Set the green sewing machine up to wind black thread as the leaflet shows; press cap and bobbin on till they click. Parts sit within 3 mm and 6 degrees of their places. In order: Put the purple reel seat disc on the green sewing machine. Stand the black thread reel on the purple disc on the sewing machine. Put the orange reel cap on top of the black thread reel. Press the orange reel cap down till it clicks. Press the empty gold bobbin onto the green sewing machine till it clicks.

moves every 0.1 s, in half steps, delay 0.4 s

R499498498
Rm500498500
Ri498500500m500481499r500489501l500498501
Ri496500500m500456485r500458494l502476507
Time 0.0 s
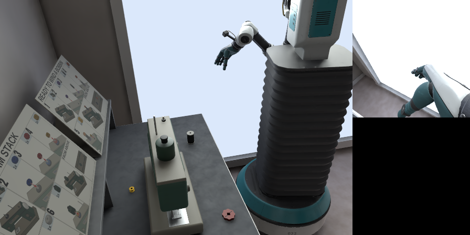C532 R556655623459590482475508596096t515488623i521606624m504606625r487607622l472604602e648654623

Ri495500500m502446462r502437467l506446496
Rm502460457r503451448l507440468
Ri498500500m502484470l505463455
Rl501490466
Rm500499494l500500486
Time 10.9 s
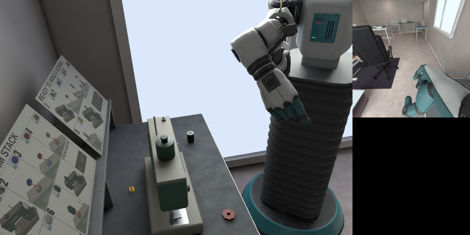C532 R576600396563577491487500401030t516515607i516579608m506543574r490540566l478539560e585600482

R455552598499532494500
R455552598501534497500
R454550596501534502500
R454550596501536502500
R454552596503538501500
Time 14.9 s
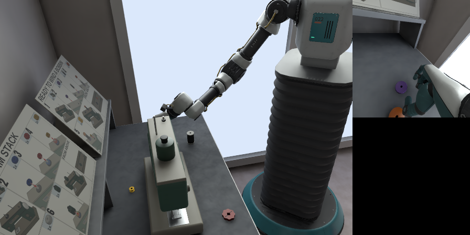C532 R467699525476593471424501565030t516515607i516579608m506543574r490540566l478539560e565641567

R479514479
R475524474
R478532477
R486530484
R497526493
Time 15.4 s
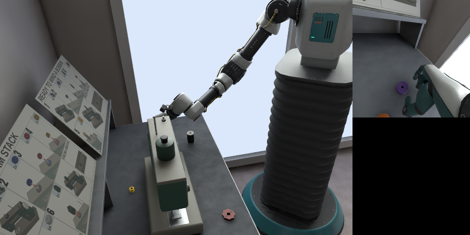C532 R466700524476593471424500565030t516515607i516579608m506543574r490540566l478539560e565641565

R502512499501500502500
R503502501
hold
hold
R503500501
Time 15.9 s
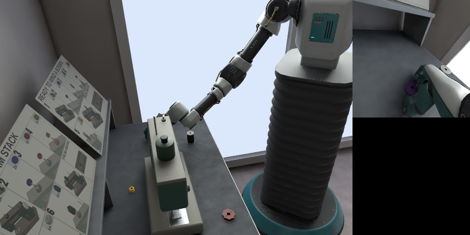C532 R462708519476593471424500565030t516515607i516579608m506543574r490540566l478539560e562639552

R503502501
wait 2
R503498501t499500500
R503494501t500504499i501495499
Ri501495500
Rt500505499i500495500
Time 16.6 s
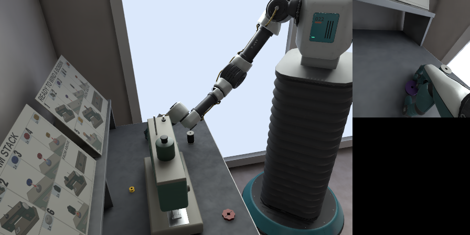C532 R462708519476593471424500565030t516515607i516579608m506543574r490540566l478539560e562639551

R504494498t500504500i500495500
Ri500495500
Rt501502500i501495500
Rt500499500i500499500
Rt500502499i501497498m500500498r500500498l501500498
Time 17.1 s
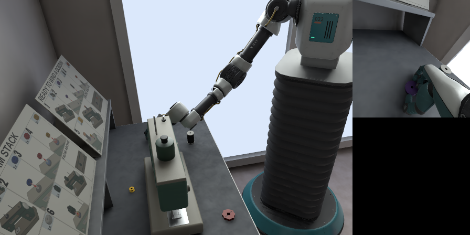C532 R462708520476593472424500565023t516520606i516573608m506543574r490540566l478539560e562639552

Rt500506498i501494497m500500497r500500497
Rt500507498m500500497r500500497l501500497
R503492501t501509497i501491497m500500497r500500497
R501472502m500500497r500500497l501500497
R501448502496500502500m500500497r500500497
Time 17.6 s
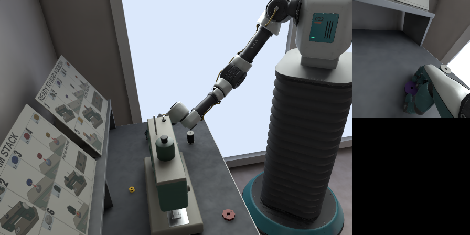C532 R462708519476593472424500565020t516521606i517570607m506543573r490540565l479539559e562640552

R504424500489500510500i502490497m500500497r500500497l500500498
R508414498480500518500m500500497r500500497l500500498
R511414495473500523500m500500497l500500498
R512420492472500524500i501489496m500500497r499501498l500501498
R512418488470500525500
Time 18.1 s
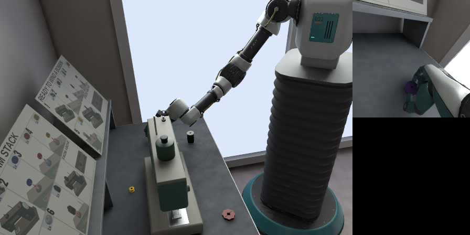C532 R462701519475592470424500565019t517522607i517570608m506544568r491540560l479539555e562640555

R514410483472500522500t500509497m500501498l500501499
R516400473481498516500r500502499l500501499
R517392466t500507497i501491496
R519388460497500503500t500506498i501492497l500501499
R521392455t500503499i501495498m500501499r500501499
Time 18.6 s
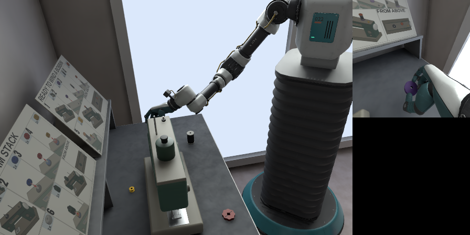C532 R463680517457576451424500565019t517522607i517570608m506544564r490540557l479540552e565639574

R525394449500500500500
R527396444m500500501r500501500
R529402438l500500501
R529406434
R532410426
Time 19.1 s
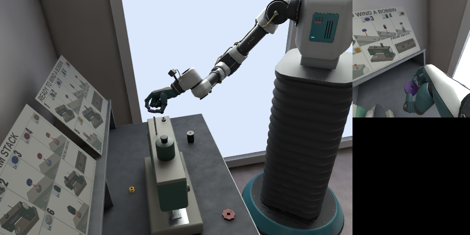C532 R468654508453570446424500565020t516522607i517570608m506545562r490542556l478542551e561635578

R533418423502500499500
R533428419508500494500
R529438416516500486500
R526452418524500480500
R523466421528500476500
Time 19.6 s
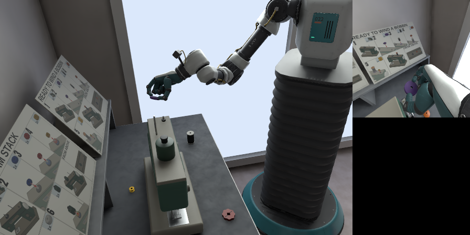C532 R475631491454571446424500565020t516522607i517570608m506545564r490543556l478542552e560638558

R519482423530500475500
R513492423528498478500
R506508431519498484500
R497516446511500490500
R497514470505500496500t501504498i501494498l501500500
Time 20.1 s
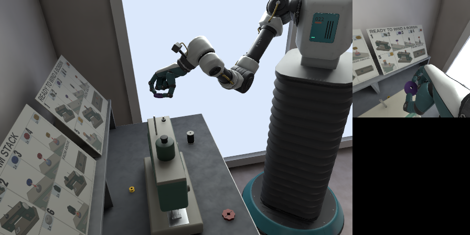C532 R481620471466585460424500565020t516522607i517570608m506545564r490543556l478542552e563630521

R500502491502500499500m500500499
Rt500504498
Rt500503498i501495498
hold
R499498494
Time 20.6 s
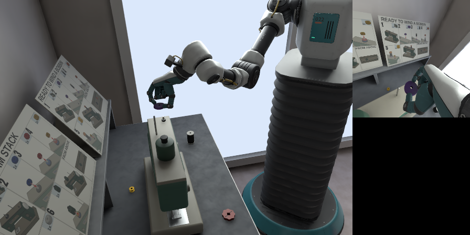C532 R481623458476593472424500565020t517522607i517570608m506545564r490543556l478542552e564617504

R492498482
R485498472
R483500468
R486504474
R491506480
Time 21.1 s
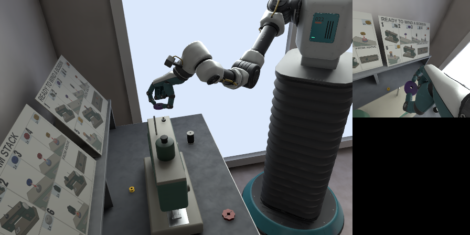C532 R481623458476593472424500565020t517522607i517570608m506545563r490543556l478542551e564617504

R496508491
R501508497
R503510501
R503510501
R503508501
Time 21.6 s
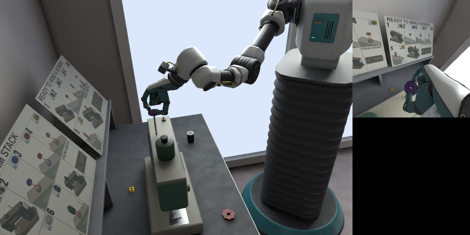C532 R477625451476593472424500565020t517522607i517570608m506545563r490543556l478542551e563611500

hold
hold
hold
hold
hold
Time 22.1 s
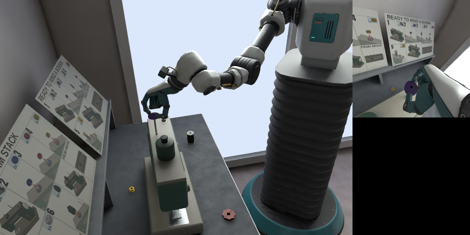C532 R477628451476593472424500565020t517522607i517570608m506545563r490543556l478542551e563611500

R503512501
R503528501
R503546501
R503554501
R503556501
R503552501
R503542501
R503526501
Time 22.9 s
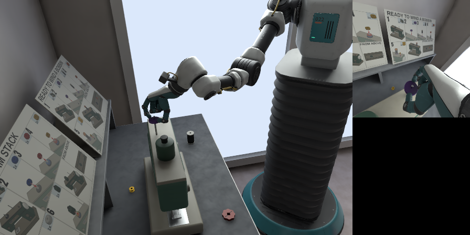C532 R477633451476593472424500565020t517522607i517570608m506545563r490543556l478542551e564614501

R503512503
hold
Rt499504499i500494498m500500501
R503498501i500493498
Rt500506498i501492497
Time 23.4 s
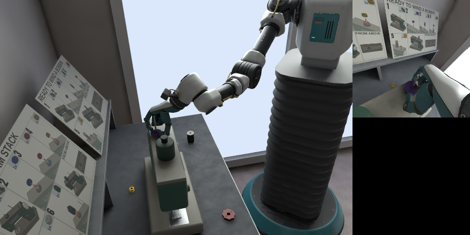C532 R477646451476593472424500565020t517522607i517570608m506545563r490543556l478542551e565617503

Rt500503499i501496499m500500499
Rt501500500i501500500m500500499
Rt500498500i500502500
Rt499495500i500505500
Rt497493501i499509500m500499503r500499502l500499501
Rt499495500i499507500m500499507r500500504l500498503
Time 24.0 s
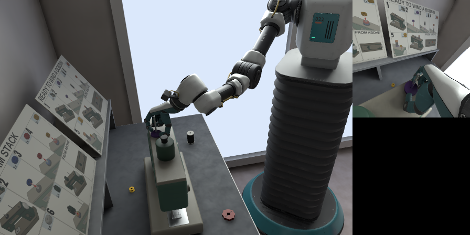C532 R477646451475593472424500565020t517522607i517570608m506545563r490543556l478542551e565618503

Rt499498500i499504500m500498507r500499504l501497504
Rt500499500i499501500m500500506l501499505
R511490510m500500505r500497504
R524478524r500498504l500500503
R537468542497500503500
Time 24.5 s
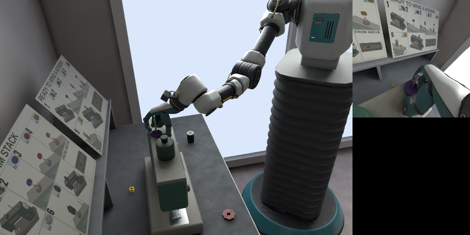C532 R477647451476593472424500565030t516516607i517578608m506544568r490543559l478540554e565618503

R547460558491498509500r500500502l500500502
R551462567484498512500t500501500i500499500r500500502
R548468570477498517500
R543478575472496522500
R540490583472496524500
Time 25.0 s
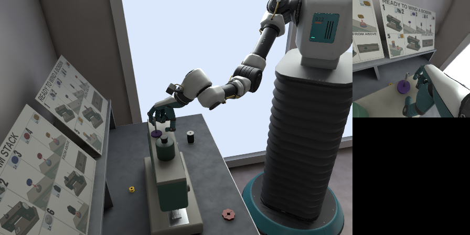C532 R481642456474592470424499565031t515515607i516579608m506543574r490540564l479539559e568623506

R537502595473496523500
R532522602481494516500
R529540606490494507500
R524556599498494501500
R523568593502494499500
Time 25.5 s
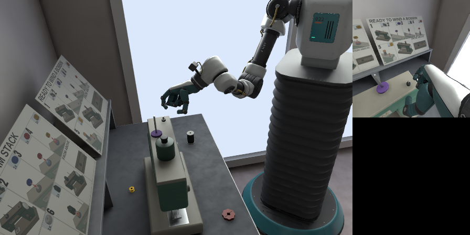C532 R492637475461578451422500563029t516516607i516578608m506543574r490540566l479539560e575642529

R525576588502492499500
R527578582502492499500
R530582579503494497500
R533584575503494497500
R537588571502494499500
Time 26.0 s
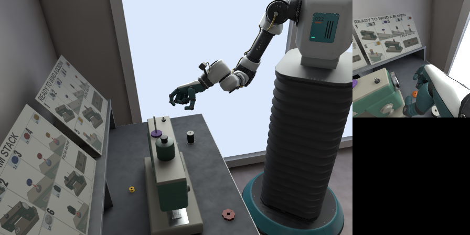C532 R498650499460573445419500558029t516516607i516578608m506543574r490540566l479539560e578647569

R539590566500494500500
R542592558498496501500
R540588548495496504500
R527576525494496505500
R512558503495496503500
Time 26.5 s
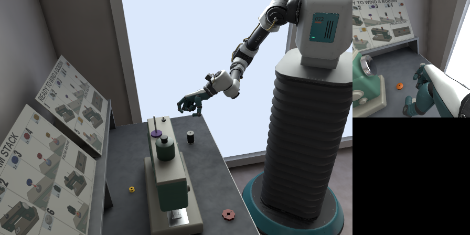C532 R506672519464574443415500553029t516516607i516578608m506543574r490540566l479539560e582636601

R503532492
hold
R501498497500500500500
hold
hold
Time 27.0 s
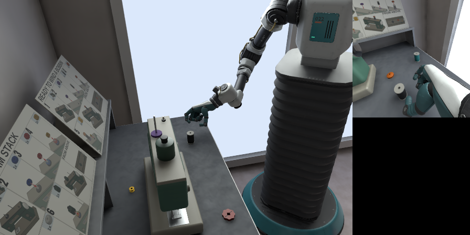C532 R512690526464571439414500551029t516516607i516578608m506543574r490540566l479539560e595636606

R497502493
R491508485
R486516475
R484520470
R483522468
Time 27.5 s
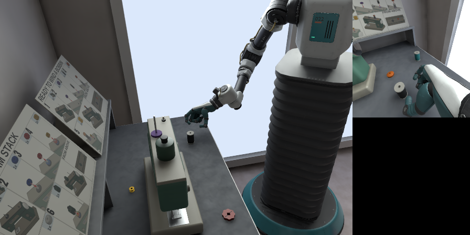C532 R512691526464571439414500551029t516516607i516578608m506543574r490540566l479539560e595637605

R485520472
R487518477
R492514482
R494506487
hold
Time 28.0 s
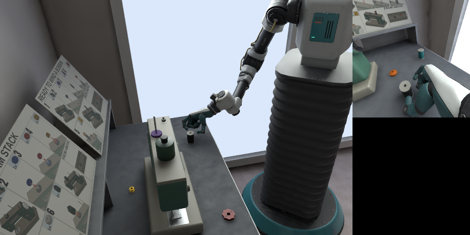C532 R509696520464571439414500551029t516516607i516578608m506543574r490540566l479539560e596642598

R501498497
hold
hold
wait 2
R498498496
hold
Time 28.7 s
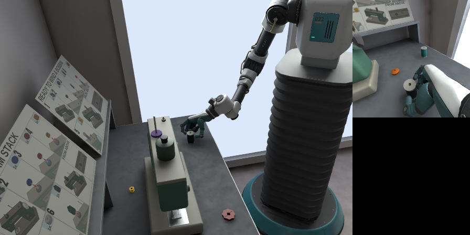C532 R507699517464571439414500551029t516516607i516578608m506543574r490540566l479539560e595645592

R498498496
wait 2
Ri500499500
Rt501504499i501495500
hold
Rt501504499i501495500
Rt500504500i500495500
Rt500503500i500495500
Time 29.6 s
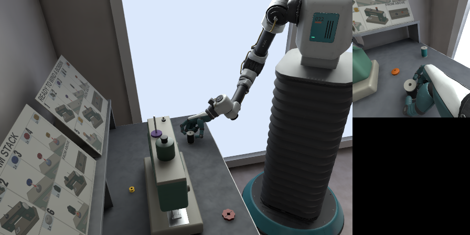C532 R506699517464571439414500551029t515516607i516577608m506543574r490540566l479539560e595645592

Ri500495500
Rt501502500i501495500
Rt501504500i500497500
Rt500502499i500498499l500500499
Rt500504498i501496497m500500498r500500498l500500497
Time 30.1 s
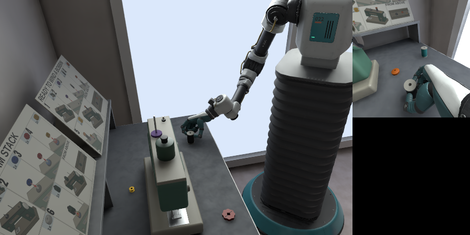C532 R506699517464571439414500551018t516522607i517569608m506543574r490540566l479539560e595645592

Rt500507497i501492496m500500497r500500497l501500497
Rm500500497
R501484497t501508497i502490496m500500497r500500497l501501498
R499462498m500500497r500500497l500500498
R497434493t500508497m500500497r500500497l500500498
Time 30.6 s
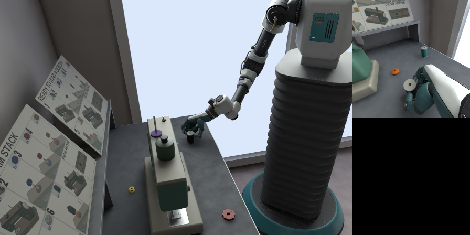C532 R506699517464571439414500551016t517524607i517567608m506543573r490540565l479539558e595645592

R492410482504500498500m500500497r500500497l500500498
R489396472505500497500
R486390465505500497500t500509496i501489496m500500497r500501497l500501498
R482390462505500497500m500500497l500501498
R481392458m500501498
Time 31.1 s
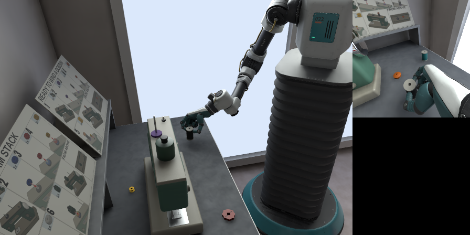C532 R506690516464571439414500551016t517524607i518567608m506543568r491540561l479540555e594644594

R480396456i502489495m500501498r499501499l500501499
R479396455m500501499l500501499
R478398453498500501500
R477400449r500502499
R475402446499500503500
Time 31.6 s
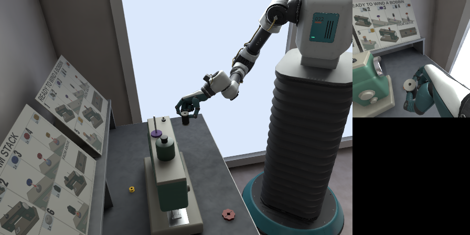C532 R502664508466574442414500551016t516524607i517567608m506544564r491541557l479541552e582641592

R474402444499500503500
R472406440
R471408436496500502500
R471414432
R469420428497500503500
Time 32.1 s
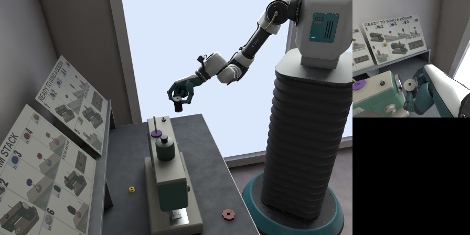C532 R495639496465573441414500551017t516524607i517567608m506545563r490543556l478542551e570642576

R466432421
R463446416
R468468420
R476490434
R488504459
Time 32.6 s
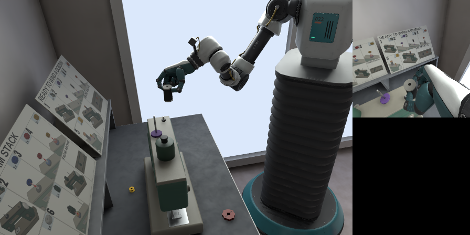C532 R487619479465571439414500550017t516524607i517567608m506545563r490543556l478542551e563640545

R499502483
hold
R503496503498500501500
hold
hold
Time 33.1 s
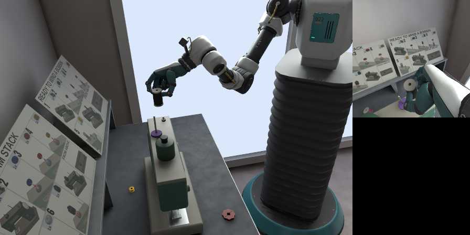C532 R480615463464571440414500550017t516524607i517567608m506545563r490543556l478542551e563632523

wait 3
R505494502
hold
R503496503
hold
hold
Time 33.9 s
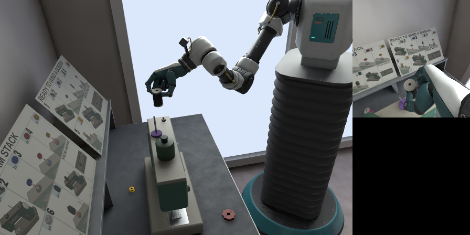C532 R480615463464571439414500550017t516524607i517567608m506545563r490543556l478542551e564632523

R500496487
R496496473
R493496461
R491496458
R490500460
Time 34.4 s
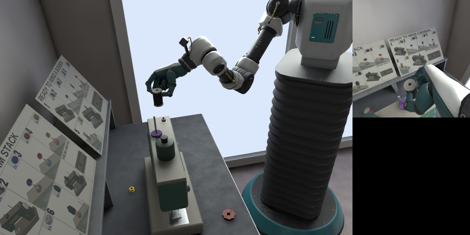C532 R480615463464571439414500550017t516524607i517567608m506545563r490543556l478542551e564633524

R493502466
R495504476
R499506483
R500508491
R501508497
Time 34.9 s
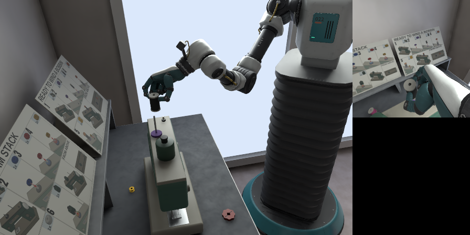C532 R478615454464571439414500550017t516524607i517567608m506545563r490543556l478542551e565629516

R503510501
R503508503
R503504503
hold
hold
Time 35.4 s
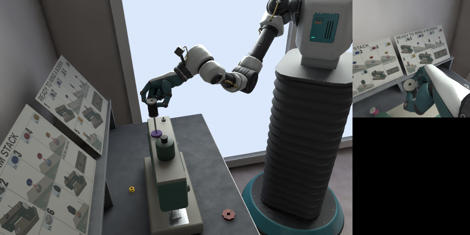C532 R476618450464571439414500550017t516524607i517567608m506545563r490543556l478542551e565627514

R503512501
R503526501
R503542501
R503548501
R504552500
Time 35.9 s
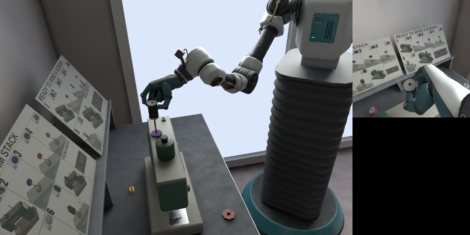C532 R476619451464571439414500550017t516524607i517567608m506545563r490543556l478542551e566628514

R504544500
R503534501
R503524501
R503510501
hold
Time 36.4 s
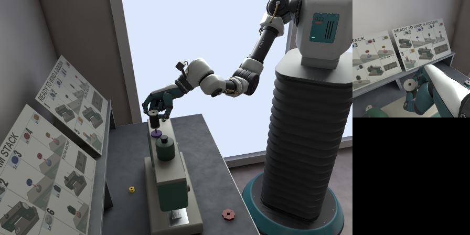C532 R476630451464571439414500550017t517524607i517567608m506545563r490543556l478542551e568632517

hold
Rt500505498i501494498
Rt499500500i500499500
Rt500498500i500502500
Rt499495500i499505500
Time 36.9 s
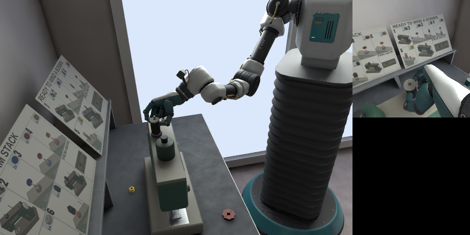C532 R477636451464570439414500550017t517524607i517567608m506545563r490543556l478542551e569634519

Rt498491501i499511499m500499503r500499502l500499501
Rt499493500m500500506r500497503l501497503
Rt500497500i500505500m500500506r500498506l500499504
Ri500501500m500500506r500499504l500499503
R508488507m500499505r500500503
R516474521m500499504r500500502l500500503
R527462540500502500500r500500502
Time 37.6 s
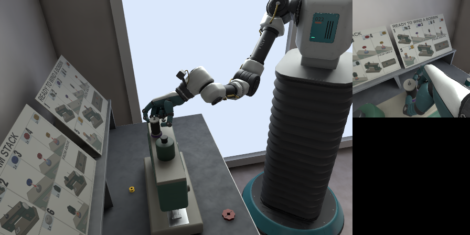C532 R476636451464571439414500550029t515516608i516577608m506544566r490541558l478540552e569634519

R537454556502504499500r500500502l500500503
R548466570502508499500r500500502
R557486581502512499500r500500502l501500501
R561512589502514499500l501500501
R556532589502516499500
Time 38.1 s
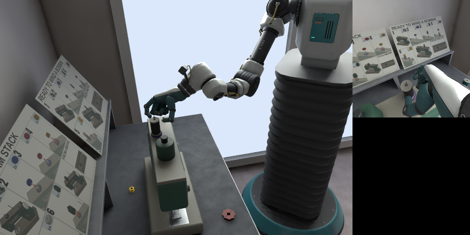C532 R479632454464571439414500551030t516516607i516578608m506543574r490540563l478540557e570635521

R547550586502518499500
R536564583501518497500
R524576577501518497500
R517582569502520499500
R507590563502520499500
